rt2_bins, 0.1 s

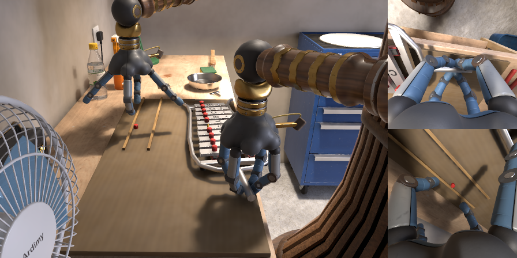R 733 -58 90, 0 0 -100, 1 100 0, 78, tips 0 -56 179, 143 0 160, 0 42 174, -146 0 157. L 424 288 42, -1 2 -100, -81 58 2, 15, tips 0 19 176, 11 9 173, -8 -16 175, -18 -6 176. Base. Camera 534 932 499, 1 -90 -44, -100 -1 0

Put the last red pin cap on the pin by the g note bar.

0 128 128 128 128 128 128 181 128 131 126 128 128 128 128 124 126 128 128 128 137 130 128 128 127 123 255 128 128 128 128 128 128 128 128 128 128 128 128 128 128 128
